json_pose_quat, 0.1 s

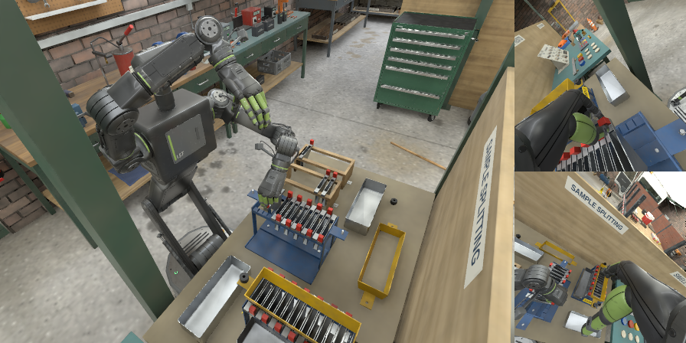R 427 8 624, 0 0 -100, 100 0 0, 96, tips 15 -12 123, 21 106 124, 4 106 125, -13 107 122, -28 104 102. L 447 46 248, 0 -1 -100, -11 99 -1, 2, tips 16 -35 124, 16 -60 126, 7 -45 62, -10 -43 56, -22 -42 51. Base. Camera 892 -489 1024, -50 55 -67, 77 64 -5
{"right": {"position": [0.427, 0.008, 0.624], "rotation": [0.000, -0.707, -0.707, 0.001], "gripper": 0.096, "thumb": [0.015, -0.012, 0.123], "index": [0.021, 0.106, 0.124], "middle": [0.004, 0.106, 0.125], "ring": [-0.013, 0.107, 0.122], "little": [-0.028, 0.104, 0.102]}, "left": {"position": [0.447, 0.046, 0.248], "rotation": [0.000, 0.056, -0.998, 0.005], "gripper": 0.002, "thumb": [0.016, -0.035, 0.124], "index": [0.016, -0.060, 0.126], "middle": [0.007, -0.045, 0.062], "ring": [-0.010, -0.043, 0.056], "little": [-0.022, -0.042, 0.051]}, "base": [0.000, 0.000, 0.000]}

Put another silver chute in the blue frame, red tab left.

{"left": {"rotation": [0.001, 0.056, -0.998, 0.004], "gripper": 0.000, "thumb": [0.017, -0.046, 0.121], "index": [0.017, -0.051, 0.123], "ring": [-0.010, -0.042, 0.056]}}
